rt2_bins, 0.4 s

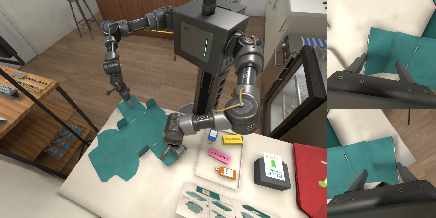R 555 -202 53, 0 8 -100, -2 -100 -8, 81. L 563 270 53, 0 -8 -100, -1 -100 8, 81. Base. Camera 754 509 852, -34 -49 -80, -75 65 -8

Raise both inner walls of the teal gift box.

0 128 161 151 132 128 128 69 127 96 151 125 128 128 69 128 128 128
